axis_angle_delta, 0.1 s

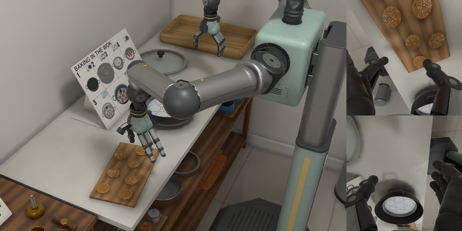R 455 -264 204, 0 0 -100, -100 -1 0, 104, tips 0 -62 145, 23 60 146, 0 60 146, -23 60 146. L 441 397 120, 1 -1 -100, 93 -36 1, 67, tips 0 46 145, 23 -101 131, 0 -39 147, -23 -103 129. Base. Camera -202 1440 1150, 35 -72 -59, -89 -45 1

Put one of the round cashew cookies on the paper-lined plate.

right position: 0.0 0.0 0.0; rotation: -0.61 -0.02 0.79 0.3; gripper: 10.4; thumb: 0.0 -0.1 0.0; index: 0.0 -0.1 0.0; middle: 0.0 -0.1 0.0; ring: 0.0 -0.1 0.0
left position: -0.6 4.8 -2.9; rotation: 0.48 0.28 0.83 1.8; gripper: 6.4; thumb: 0.0 0.2 0.0; index: 0.0 -0.2 -0.1; middle: 0.0 0.2 0.0; ring: 0.0 0.0 0.0
base: 0.0 0.0 0.0
